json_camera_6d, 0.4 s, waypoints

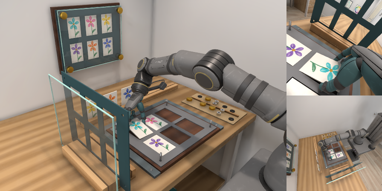R -27 105 842, 13 97 19, -73 23 -65, 42, tips 12 2 104, 12 75 105, 5 38 53. Base. Camera 511, 2 -89 -45
{"arm": {"position": [-0.027, 0.105, 0.842], "rotation": [0.674, 0.050, -0.737, -0.727, 0.225, -0.649], "gripper": 0.042, "thumb": [0.012, 0.002, 0.104], "index": [0.012, 0.075, 0.105], "middle": [0.005, 0.038, 0.053]}, "base": [0.000, 0.000, 0.000]}

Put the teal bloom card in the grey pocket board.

{"arm": {"position": [-0.027, 0.105, 0.842], "rotation": [0.673, 0.049, -0.738, -0.727, 0.225, -0.649], "gripper": 0.048, "thumb": [0.012, -0.003, 0.104], "index": [0.012, 0.080, 0.105], "middle": [0.005, 0.038, 0.053]}, "base": [0.000, 0.000, 0.000]}
